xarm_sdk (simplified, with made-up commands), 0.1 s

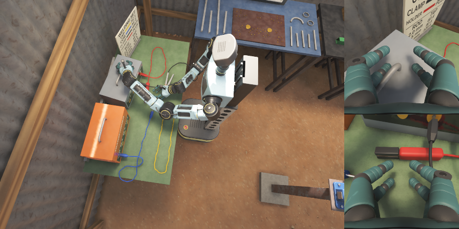R 449 57 847, 79 8 -61, 10 -99 0, 26, tips 19 -21 131, 19 21 131, -19 22 131, -19 -22 131. L 683 -55 1005, 41 -75 -53, -87 -48 1, 40, tips 19 28 131, 19 -28 131, -19 -28 131, -19 28 131. Base. Camera 306 642 2204, 0 -31 -95, -99 -14 5
right.set_servo_cartesian([449.1, 56.5, 846.8, 179.8, -52.7, 5.9])
right.set_gripper_position(199)
right.move_thumb(18.6, -21.5, 131.2)
right.move_index(18.6, 20.9, 130.9)
right.move_middle(-18.6, 21.7, 131.1)
right.move_ring(-18.6, -22.1, 130.9)
left.set_servo_cartesian([683.0, -55.2, 1005.4, 178.8, -58.1, -59.9])
left.set_gripper_position(301)
left.move_thumb(18.6, 27.8, 131.1)
left.move_index(18.6, -28.0, 131.1)
left.move_middle(-18.6, -28.1, 131.2)
left.move_ring(-18.6, 27.9, 130.9)
base.move(0.0, 0.0, 0.0)

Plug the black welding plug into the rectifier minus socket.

right.set_servo_cartesian([474.9, 37.3, 887.3, 179.8, -53.4, 0.9])
right.move_thumb(18.6, -21.6, 131.2)
right.move_index(18.6, 21.1, 131.0)
right.move_middle(-18.6, 21.2, 131.1)
right.move_ring(-18.6, -22.2, 131.4)
left.set_servo_cartesian([680.1, -54.2, 1004.1, 177.7, -58.0, -58.1])
left.set_gripper_position(304)
left.move_thumb(18.6, 27.9, 131.0)
left.move_index(18.6, -27.7, 131.1)
left.move_middle(-18.6, -16.7, 129.0)
left.move_ring(-18.6, 28.0, 130.9)
base.move(0.0, -0.1, 0.0)
